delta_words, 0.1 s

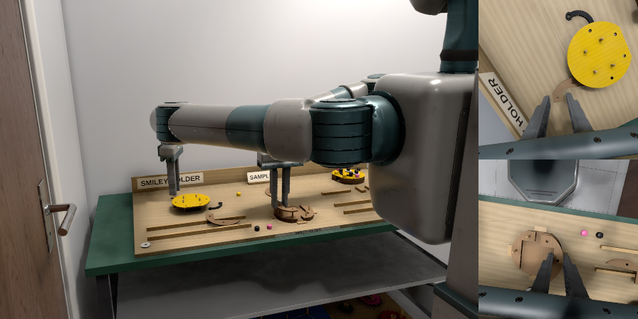R 115 454 1100, 0 100 0, -96 0 -27, 22. L -231 472 1278, 1 100 -1, -9 -1 -100, 35. Base. Camera 1334, 0 28 96, 100 1 0

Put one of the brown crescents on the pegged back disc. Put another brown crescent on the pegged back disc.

R right 0 tipaway 0 close 6 L left 1 down 2 away 1 tipaway 0 B500500500
